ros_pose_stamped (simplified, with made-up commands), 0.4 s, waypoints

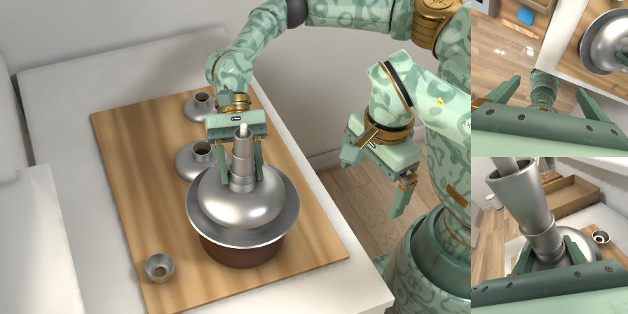R 603 -164 198, 33 79 -52, 92 -39 -1, 54. L 487 38 313, 0 0 -100, 0 -100 0, 110. Base. Camera 992 452 1045, -35 -58 -74, -86 51 0
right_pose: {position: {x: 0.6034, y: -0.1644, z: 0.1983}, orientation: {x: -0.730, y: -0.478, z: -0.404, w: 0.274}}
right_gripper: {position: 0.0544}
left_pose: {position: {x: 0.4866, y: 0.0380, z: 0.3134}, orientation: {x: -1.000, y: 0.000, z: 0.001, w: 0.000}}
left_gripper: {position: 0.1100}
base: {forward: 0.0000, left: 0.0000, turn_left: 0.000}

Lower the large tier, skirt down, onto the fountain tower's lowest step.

right_pose: {position: {x: 0.6030, y: -0.1642, z: 0.1907}, orientation: {x: -0.731, y: -0.478, z: -0.404, w: 0.273}}
right_gripper: {position: 0.0421}
left_pose: {position: {x: 0.4865, y: 0.0383, z: 0.3133}, orientation: {x: -1.000, y: 0.000, z: 0.000, w: 0.000}}
